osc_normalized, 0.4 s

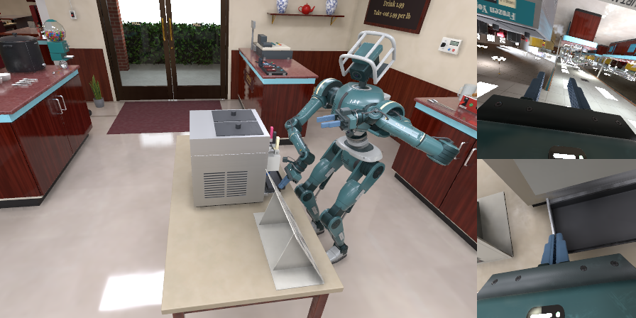R 515 75 62, 54 -16 -83, -26 -96 1, 2. L 485 249 501, 93 -34 -16, 34 94 0, 46. Base. Camera 1236 1056 944, -36 -77 -52, -91 40 3

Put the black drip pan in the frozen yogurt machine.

[0.026, -0.005, -0.004, -0.007, -0.004, 0.000, 1.00, 0.000, 0.000, 0.000, 0.000, 0.000, 0.000, 0.16, 0.000, 0.000, 0.000]
